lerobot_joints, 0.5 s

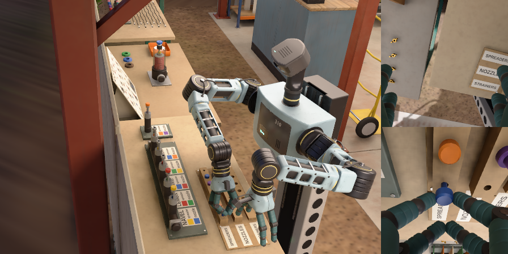R joints 107 4 -110 95 -75 46 94, 403 155 945, 5 42 -91, -99 13 0, 15, tips 18 -16 130, 19 16 130, -19 8 128, -19 -6 128. L joints 135 65 -117 87 -73 106 -70, 463 401 1125, 0 0 -100, 0 -100 0, 112, tips 19 66 131, 19 -66 131, -19 -66 131, -19 66 131. Torso joints 677. Base. Camera 1113 1166 2076, -40 -74 -54, -89 45 5
{"right_j1.pos": 107.2, "right_j2.pos": 3.6, "right_j3.pos": -109.8, "right_j4.pos": 94.5, "right_j5.pos": -75.1, "right_j6.pos": 45.6, "right_j7.pos": 93.6, "right_grip.pos": 13, "right_thumb_x.pos": 18.4, "right_thumb_y.pos": -15.6, "right_thumb_z.pos": 130.1, "right_index_x.pos": 18.6, "right_index_y.pos": 15.6, "right_index_z.pos": 130.5, "right_middle_x.pos": -18.6, "right_middle_y.pos": 7.9, "right_middle_z.pos": 127.7, "right_ring_x.pos": -18.6, "right_ring_y.pos": -6.0, "right_ring_z.pos": 127.7, "left_j1.pos": 135.2, "left_j2.pos": 64.6, "left_j3.pos": -116.5, "left_j4.pos": 86.5, "left_j5.pos": -72.6, "left_j6.pos": 106.0, "left_j7.pos": -70.0, "left_grip.pos": 100, "left_thumb_x.pos": 18.6, "left_thumb_y.pos": 66.1, "left_thumb_z.pos": 131.0, "left_index_x.pos": 18.6, "left_index_y.pos": -66.1, "left_index_z.pos": 131.0, "left_middle_x.pos": -18.6, "left_middle_y.pos": -66.1, "left_middle_z.pos": 131.0, "left_ring_x.pos": -18.6, "left_ring_y.pos": 66.1, "left_ring_z.pos": 131.0, "t1.pos": 677.1, "forward.pos": 0.0, "left.pos": 0.0, "turn_left.pos": 0.0}

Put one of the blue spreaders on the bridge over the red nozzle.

{"right_j1.pos": 112.3, "right_j2.pos": 19.9, "right_j3.pos": -102.8, "right_j4.pos": 98.8, "right_j5.pos": -66.2, "right_j6.pos": 57.3, "right_j7.pos": 81.5, "right_grip.pos": 0, "right_thumb_x.pos": 18.4, "right_thumb_y.pos": -5.6, "right_thumb_z.pos": 126.1, "right_index_x.pos": 18.6, "right_index_y.pos": -1.5, "right_index_z.pos": 123.5, "right_middle_x.pos": -18.6, "right_middle_y.pos": -1.3, "right_middle_z.pos": 123.7, "right_ring_x.pos": -18.6, "right_ring_y.pos": 2.1, "right_ring_z.pos": 123.7, "left_j1.pos": 135.2, "left_j2.pos": 64.6, "left_j3.pos": -116.5, "left_j4.pos": 86.5, "left_j5.pos": -72.6, "left_j6.pos": 106.0, "left_j7.pos": -70.0, "left_grip.pos": 100, "left_thumb_x.pos": 18.6, "left_thumb_y.pos": 66.1, "left_thumb_z.pos": 131.0, "left_index_x.pos": 18.6, "left_index_y.pos": -66.1, "left_index_z.pos": 131.0, "left_middle_x.pos": -18.6, "left_middle_y.pos": -66.1, "left_middle_z.pos": 131.0, "left_ring_x.pos": -18.6, "left_ring_y.pos": 66.1, "left_ring_z.pos": 131.0, "t1.pos": 677.1, "forward.pos": 0.0, "left.pos": -0.1, "turn_left.pos": 0.0}
